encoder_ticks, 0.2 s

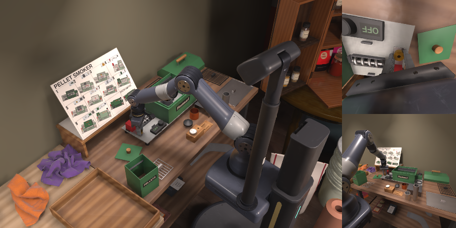R joints -17 58 62 0 60 165, 604 169 61, 0 0 -100, -54 84 0, 27. Torso joints 507. Base. Camera -396 919 1278, 53 -52 -66, -71 -71 -1
1852,2709,2754,2048,2729,3923,27,507,0,0,2048

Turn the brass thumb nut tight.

1852,2710,2752,2048,2730,3923,42,507,0,0,2048
